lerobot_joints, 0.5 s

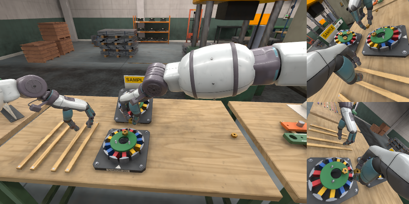R joints 135 25 -109 103 77 -40 36, 724 136 122, 3 3 -100, 61 79 5, 8, tips 23 38 153, 25 78 155, 9 56 79. L joints 132 71 -110 101 110 -47 -30, 720 371 75, -1 0 -100, -64 77 0, 31, tips 22 -32 153, 34 -83 155, 9 -84 154. Torso joints 396. Base. Head 4 32. Camera 239 6 518, 85 6 -53, 7 -100 0
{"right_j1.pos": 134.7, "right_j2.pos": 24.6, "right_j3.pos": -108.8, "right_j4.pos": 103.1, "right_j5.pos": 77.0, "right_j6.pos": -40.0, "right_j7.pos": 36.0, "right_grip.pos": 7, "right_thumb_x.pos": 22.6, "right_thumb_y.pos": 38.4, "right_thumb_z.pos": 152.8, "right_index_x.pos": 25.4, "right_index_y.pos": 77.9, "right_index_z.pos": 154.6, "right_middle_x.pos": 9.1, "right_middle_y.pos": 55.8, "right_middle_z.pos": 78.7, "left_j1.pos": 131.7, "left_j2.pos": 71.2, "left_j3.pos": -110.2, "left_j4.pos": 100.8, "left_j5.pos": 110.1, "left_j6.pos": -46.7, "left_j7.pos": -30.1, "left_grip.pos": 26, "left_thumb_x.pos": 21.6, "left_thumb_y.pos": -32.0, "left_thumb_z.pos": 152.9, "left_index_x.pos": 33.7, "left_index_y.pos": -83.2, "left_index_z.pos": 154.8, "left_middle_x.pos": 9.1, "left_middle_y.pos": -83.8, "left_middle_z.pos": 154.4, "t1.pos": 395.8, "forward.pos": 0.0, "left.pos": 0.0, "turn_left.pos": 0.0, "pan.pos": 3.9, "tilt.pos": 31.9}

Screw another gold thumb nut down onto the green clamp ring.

{"right_j1.pos": 131.7, "right_j2.pos": 21.3, "right_j3.pos": -107.5, "right_j4.pos": 106.7, "right_j5.pos": 80.8, "right_j6.pos": -36.4, "right_j7.pos": 24.9, "right_grip.pos": 0, "right_thumb_x.pos": 29.0, "right_thumb_y.pos": 74.1, "right_thumb_z.pos": 137.9, "right_index_x.pos": 30.2, "right_index_y.pos": 43.8, "right_index_z.pos": 139.4, "right_middle_x.pos": 9.1, "right_middle_y.pos": 55.8, "right_middle_z.pos": 78.6, "left_j1.pos": 131.7, "left_j2.pos": 71.1, "left_j3.pos": -110.2, "left_j4.pos": 100.8, "left_j5.pos": 110.0, "left_j6.pos": -46.6, "left_j7.pos": -30.0, "left_grip.pos": 26, "left_thumb_x.pos": 21.6, "left_thumb_y.pos": -31.7, "left_thumb_z.pos": 153.2, "left_index_x.pos": 33.6, "left_index_y.pos": -83.4, "left_index_z.pos": 154.9, "left_middle_x.pos": 9.1, "left_middle_y.pos": -83.5, "left_middle_z.pos": 154.5, "t1.pos": 396.7, "forward.pos": -0.1, "left.pos": 0.2, "turn_left.pos": 0.0, "pan.pos": 3.9, "tilt.pos": 32.0}
